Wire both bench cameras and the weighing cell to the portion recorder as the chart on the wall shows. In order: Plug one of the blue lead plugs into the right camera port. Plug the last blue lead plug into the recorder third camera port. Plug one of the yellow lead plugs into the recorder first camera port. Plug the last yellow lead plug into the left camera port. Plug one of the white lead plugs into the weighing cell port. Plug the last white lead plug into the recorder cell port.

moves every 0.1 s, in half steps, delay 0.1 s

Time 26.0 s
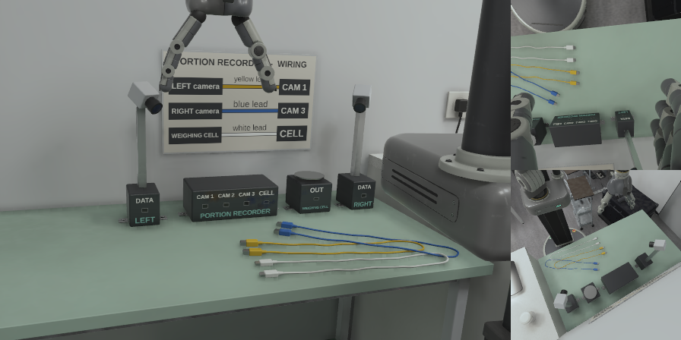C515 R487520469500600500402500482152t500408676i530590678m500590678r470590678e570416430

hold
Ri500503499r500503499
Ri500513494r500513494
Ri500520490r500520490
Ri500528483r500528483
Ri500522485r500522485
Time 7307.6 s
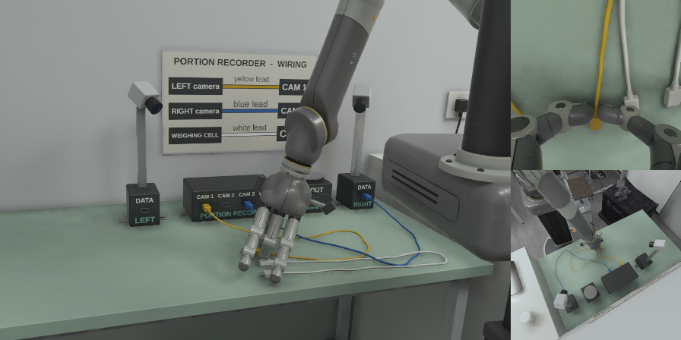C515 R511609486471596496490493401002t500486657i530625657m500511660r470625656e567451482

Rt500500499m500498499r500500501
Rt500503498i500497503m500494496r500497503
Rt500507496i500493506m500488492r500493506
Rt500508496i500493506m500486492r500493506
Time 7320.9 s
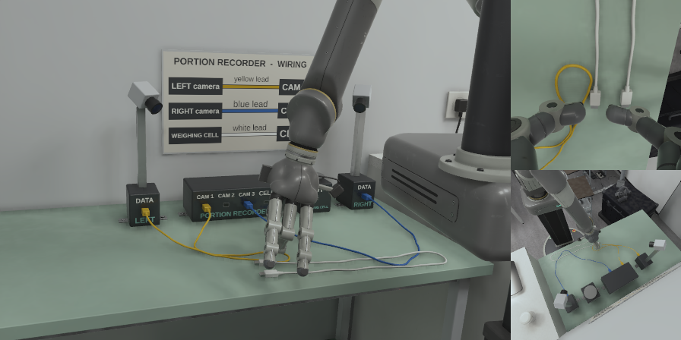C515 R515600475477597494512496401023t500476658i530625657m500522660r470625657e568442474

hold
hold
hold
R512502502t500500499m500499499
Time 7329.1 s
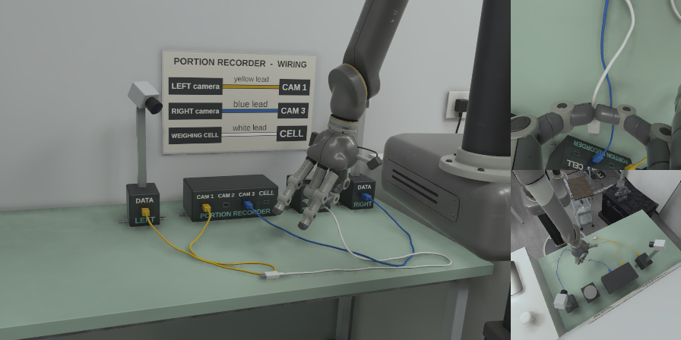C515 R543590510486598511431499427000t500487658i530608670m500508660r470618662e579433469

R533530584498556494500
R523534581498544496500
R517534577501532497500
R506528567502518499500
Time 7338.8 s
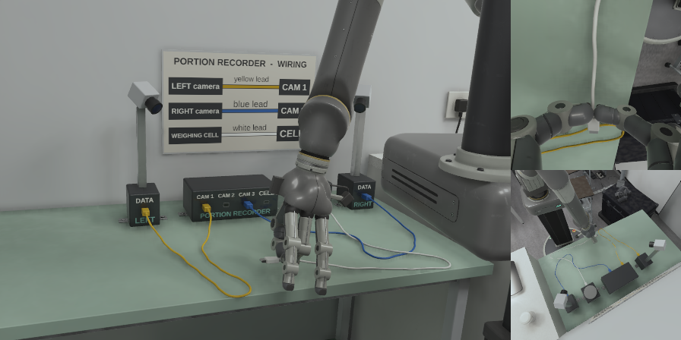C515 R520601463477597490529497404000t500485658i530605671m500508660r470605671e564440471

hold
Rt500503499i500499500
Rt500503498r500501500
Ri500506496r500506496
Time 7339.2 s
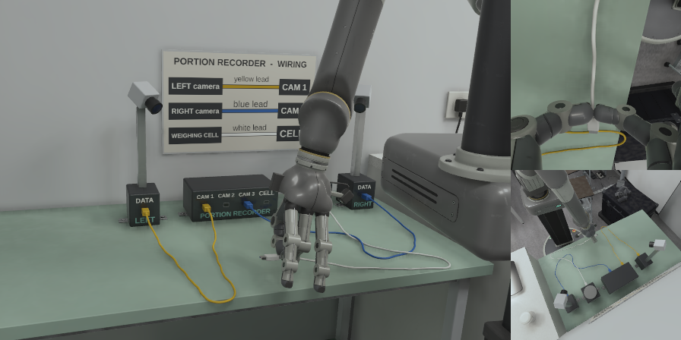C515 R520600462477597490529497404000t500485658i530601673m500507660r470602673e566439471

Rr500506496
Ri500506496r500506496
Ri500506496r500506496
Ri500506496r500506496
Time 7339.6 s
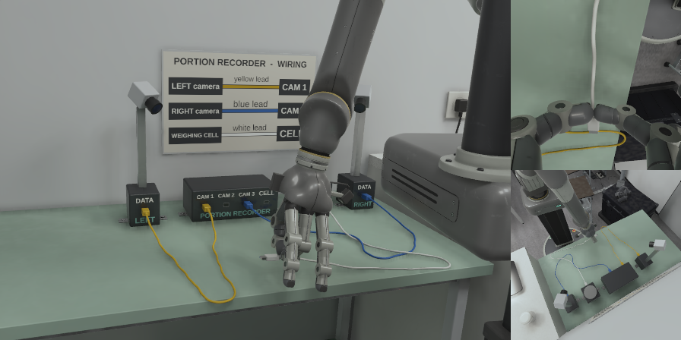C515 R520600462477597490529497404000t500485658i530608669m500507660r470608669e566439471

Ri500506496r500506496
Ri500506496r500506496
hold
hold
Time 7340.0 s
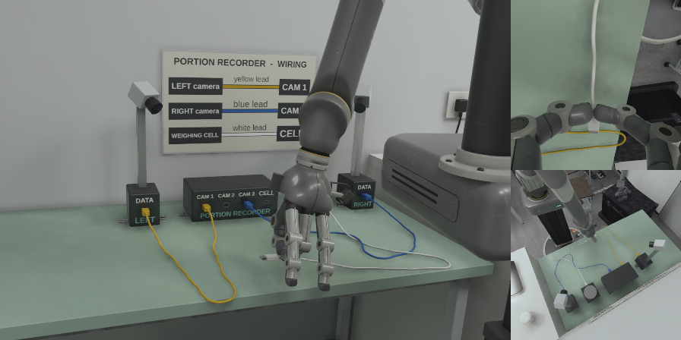C515 R520600462477597490529497404000t500485658i530615664m500507660r470615664e566439471

hold
R500482511500508500500
R501466523500520500500
R504466542501534497500
R504476557501544497500
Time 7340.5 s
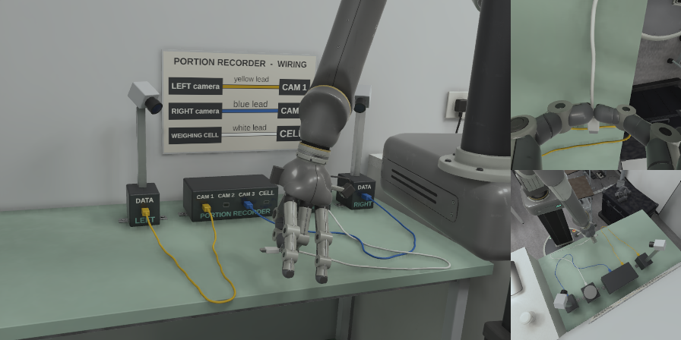C515 R520597465477597492522497402000t500485658i530616663m500507660r470616663e569436469

R503486568502552499500
R504492576503556497500
R504496576503556497500
R502502577503556497500
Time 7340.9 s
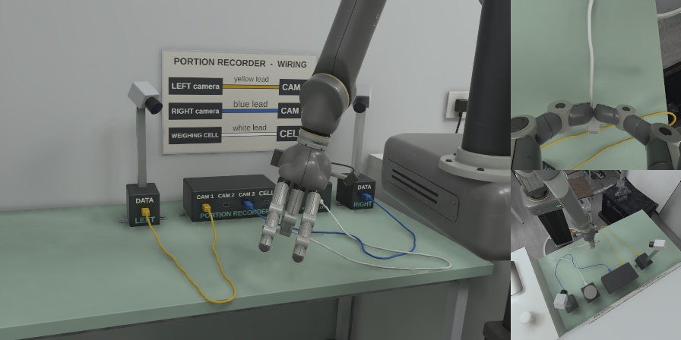C515 R521593480478597502483498402000t500485658i530616663m500507660r470616663e569433466

R502506577503556497500
R500508578500556496500e452514490
R499510576500554496500
R497514577502554495500
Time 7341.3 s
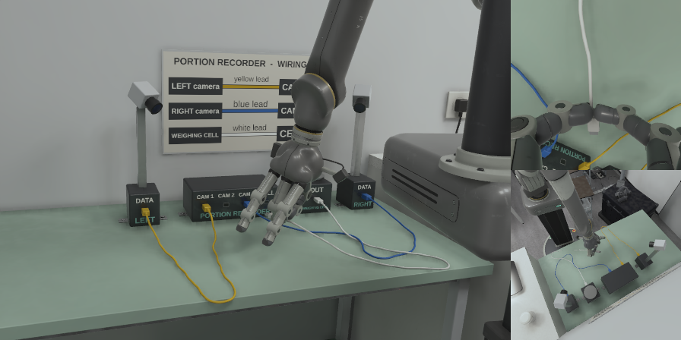C515 R521594498483598511442499419000t500485658i530616663m500507660r470616663e562435464

R497516577502556495500
R496518573500556496500
R493518572501548497500
R490520569501536497500
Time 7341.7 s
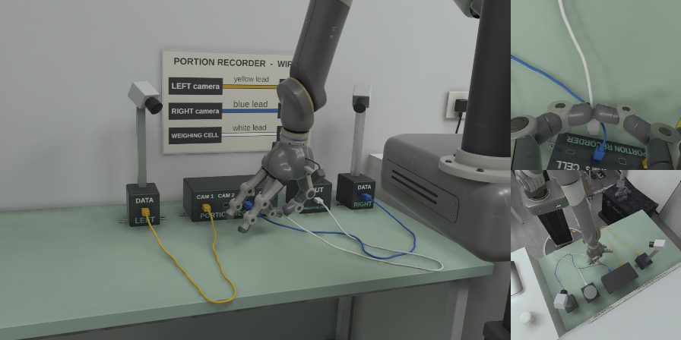C515 R520598515492598516413501451000t500485658i530616663m500507660r470616663e550442464

R489518561501520497500
R490512550
R494506528
hold
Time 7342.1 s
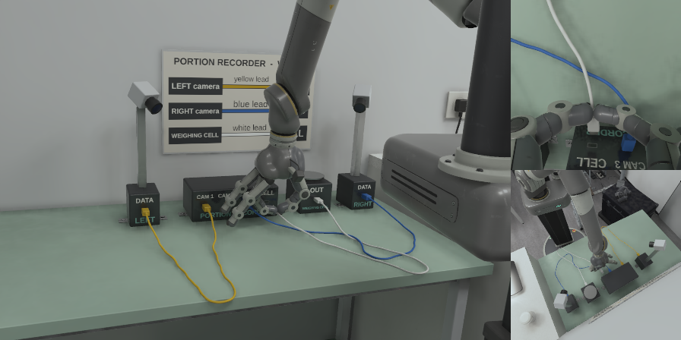C515 R518601529497598517406503467000t500485658i530616663m500507660r470616663e545451468

hold
R500498500
hold
hold
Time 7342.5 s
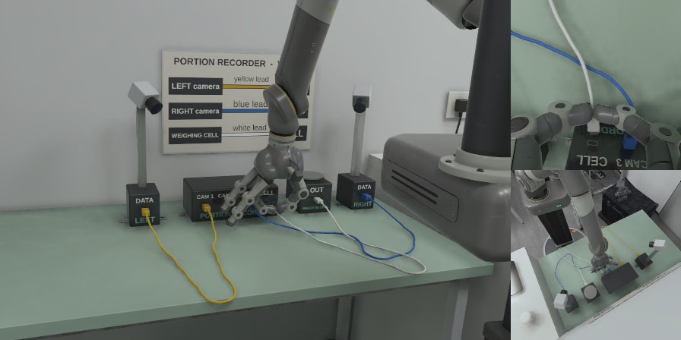C515 R518602530497598517406503467000t500485658i530616663m500507660r470616663e544451469

R500496504497500503500
R498492512492500506500
R498492516492500506500
R497496514493500503500
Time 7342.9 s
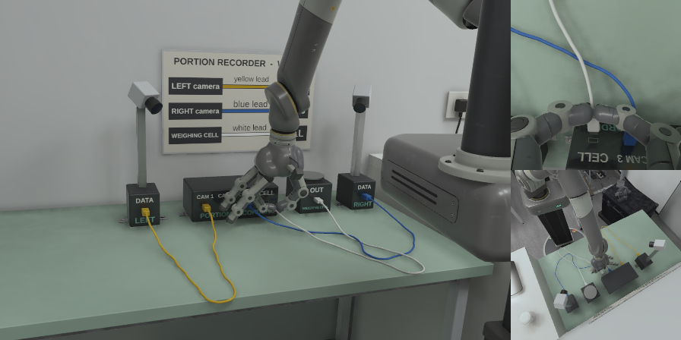C515 R517601531495599515406500467000t500485658i530616663m500507660r470616663e548451471

R496498510
R498500510
R497500508
R497500508
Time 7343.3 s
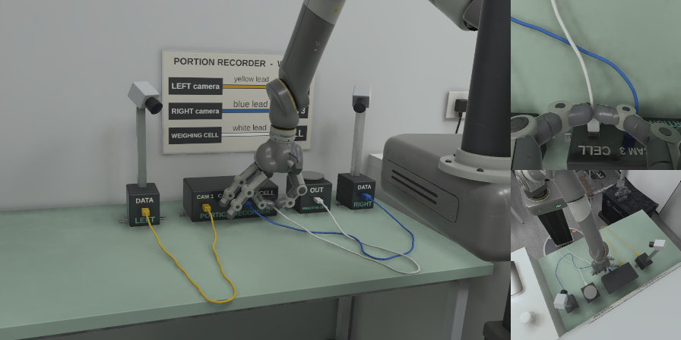C515 R517600533494599511406498467000t500485658i530616663m500507660r470616663e550453474

hold
hold
R500498504
hold
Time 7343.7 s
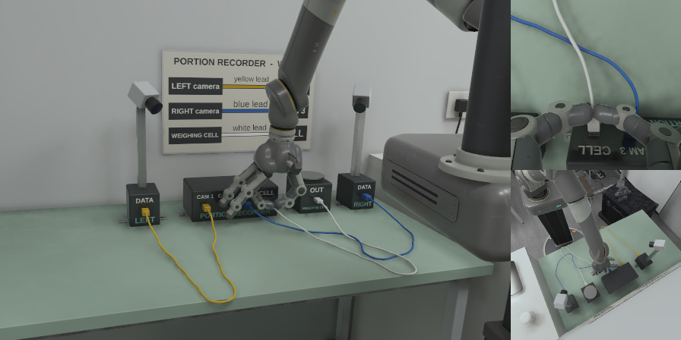C515 R516600534494599511406498467000t500485658i530616663m500507660r470616663e550453474

hold
R497498508500496504500
R496498510498494510500
R496498512496494512500
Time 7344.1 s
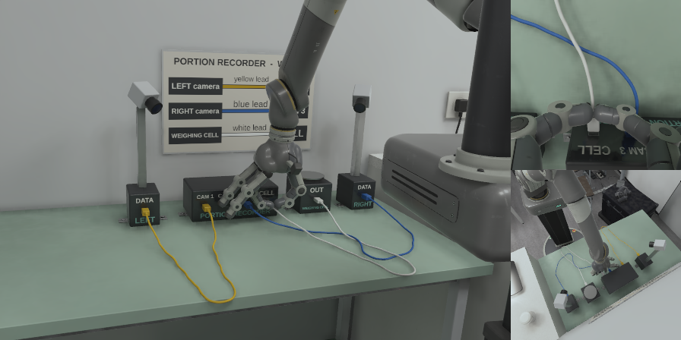C515 R516600534492599511406496466000t500485658i530616663m500507660r470616663e551453475

R494496516496494512500i500504497r500505496
R491498519498494510500
R491498521499496509500i500504497
R490498522500496506500i500503498r500502498
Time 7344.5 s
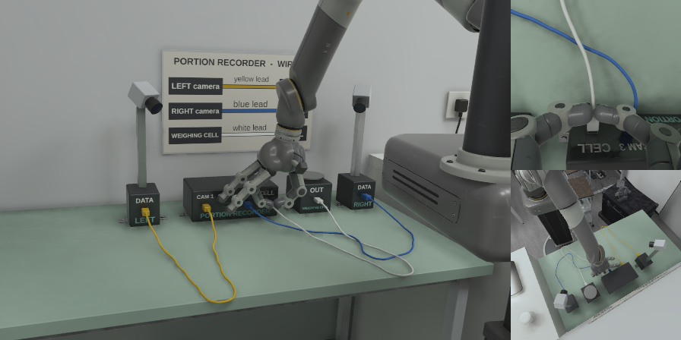C515 R516600535485599507408488462000t500484657i530619661m500507660r470620661e559454480

R488498522r500502499
R490500517i500502498
hold
R493498514
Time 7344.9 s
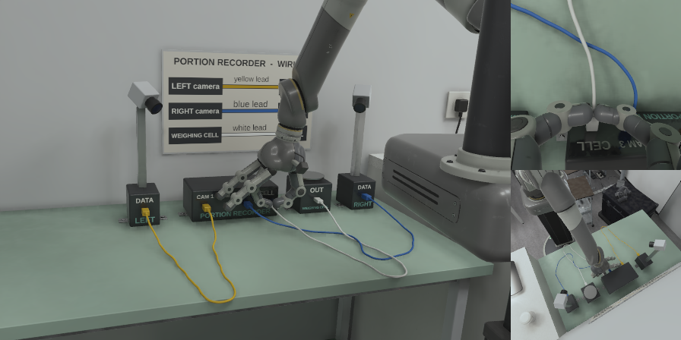C515 R515600536482598506409486462000t500484657i530622659m500508660r470623658e561454482

R494498511
R494498507
R495498504
R497498503
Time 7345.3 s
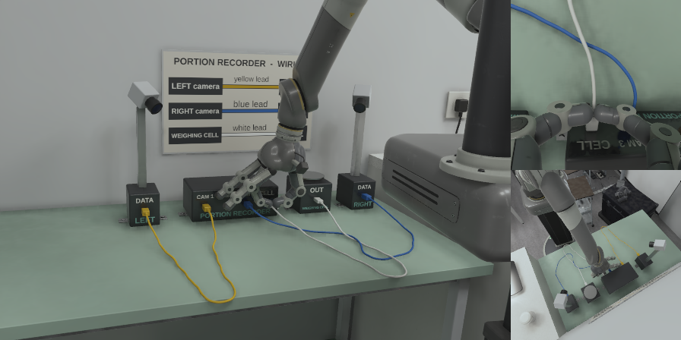C515 R515600536482598507409486461000t500484657i530622658m500508661r470623659e561454481

hold
Ri500499501r500504497
hold
Rt500502499m500496498r500502498
R497500503500500500500t500501499i500501500m500499499r500498502
Rt500499500i500501499m500501500r500498502
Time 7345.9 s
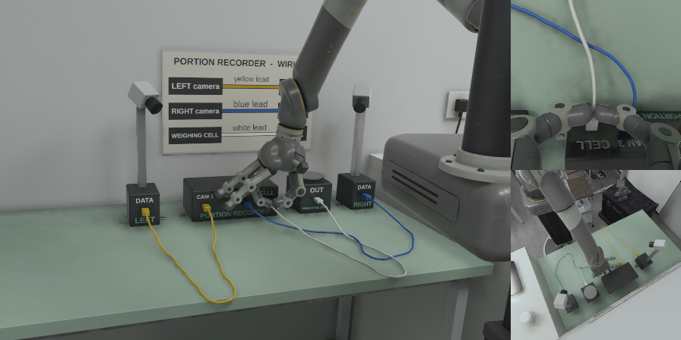C515 R515600536482598507409486461000t500484658i530622659m500508661r470625657e561454481

R498500501t500498500m500502500
R499498498t500496500m500504500
R503488486t500495500m500505500
R507476471t500487501i500501499m500515500r500501499
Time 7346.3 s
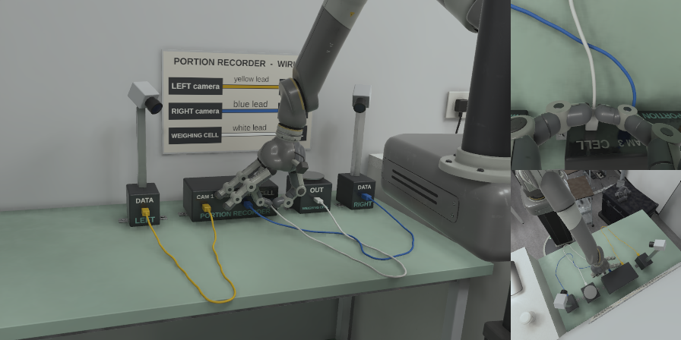C515 R515600535482598507409486461004t500483657i530622658m500509660r470623659e561453481

R514462460t500481502i500502499m500521500
R517452452t500481508m500526509
R520446444t500481514m500520511r500502498
R520444440t500489510m500513510e514440446
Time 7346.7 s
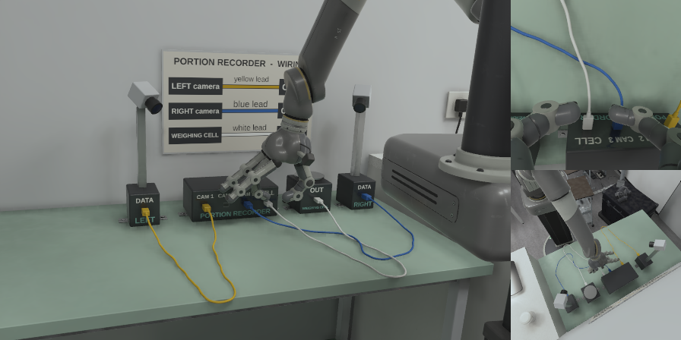C515 R518592527482598507409486461040t500467660i530625657m500530663r470622659e564444475

R518450440t500494505r500503497
R517458447m500502501
R515468459t500497501
R511476469t500499500
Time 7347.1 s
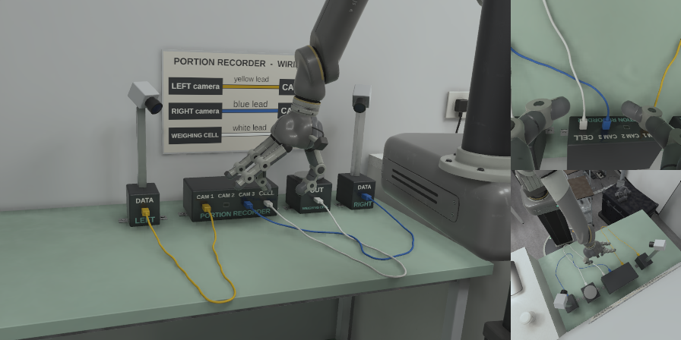C515 R522581514482598508409486461064t500455670i530625657m500543672r470622659e568432463

R506488482t500501499
hold
hold
hold
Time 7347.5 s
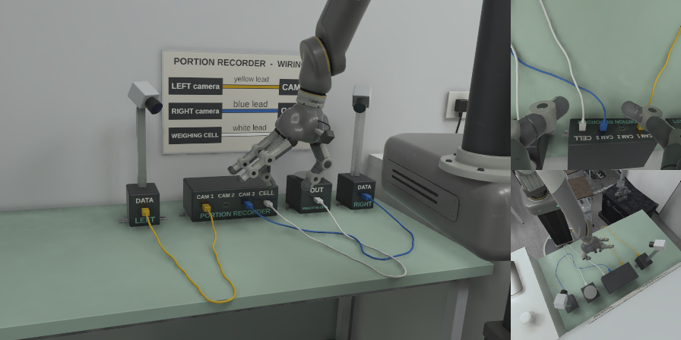C515 R524578510482598507409486461065t500455671i530625657m500543672r470622659e570429460

hold
hold
hold
hold
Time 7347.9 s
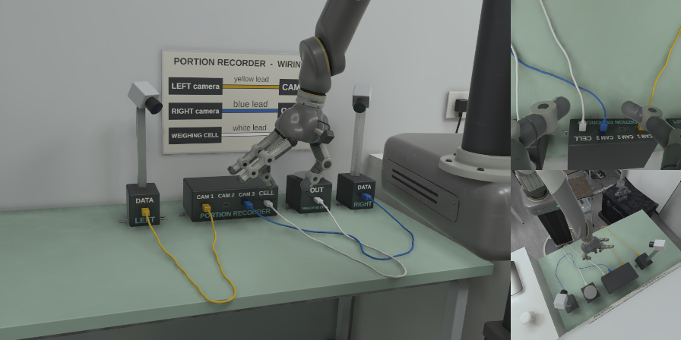C515 R524578510482598507409486461064t500456670i530625657m500543672r470622659e570429460

hold
hold
hold
hold
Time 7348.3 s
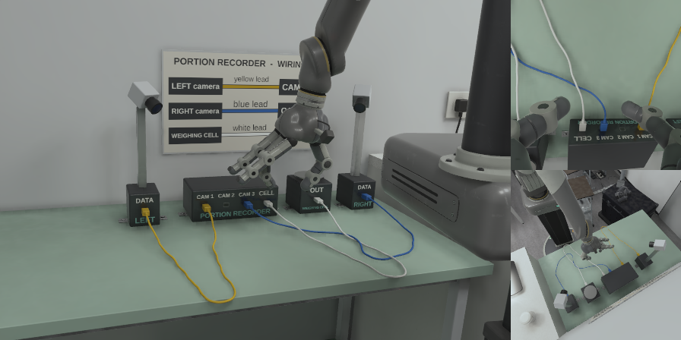C515 R524578510482598507409486461064t500456670i530625657m500543672r470622659e570429460

done
